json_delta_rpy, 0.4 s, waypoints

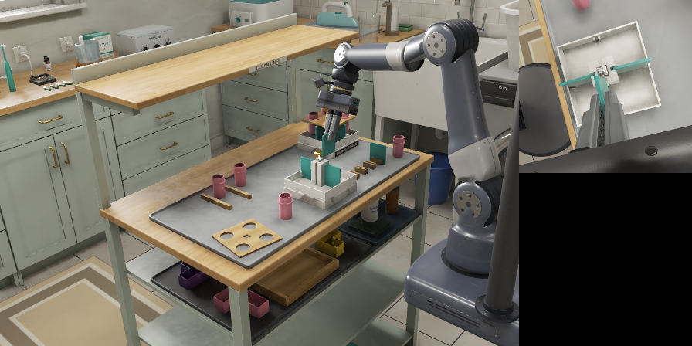R 514 -11 170, -1 41 -91, 100 2 1, 3. Base. Camera -414 1158 761, 65 -63 -42, -71 -70 -5

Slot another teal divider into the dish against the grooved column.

{"arm": {"position": {"x": -0.3, "y": -0.1, "z": -9.0}, "grip": 0.00}, "base": {"forward": -0.1, "left": 0.0, "turn_left": 0.0}}
